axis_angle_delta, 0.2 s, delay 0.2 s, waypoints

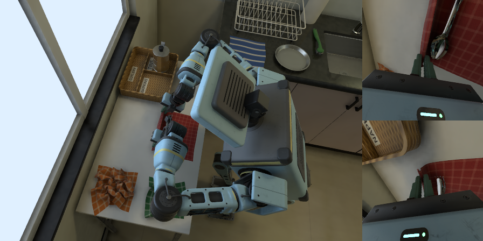R 502 -142 43, 42 0 -91, -91 1 -42, 8. L 499 55 41, 41 -1 -91, -91 1 -41, 8. Base. Camera 369 554 1183, 3 -50 -87, -98 -19 7

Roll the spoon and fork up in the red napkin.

right position: -1.4 0.0 0.5; rotation: -0.01 -1.00 -0.02 11.4; gripper: 0.8
left position: -1.4 0.0 0.5; rotation: 0.01 -1.00 0.00 11.4; gripper: 0.8
base: 0.0 0.0 0.0
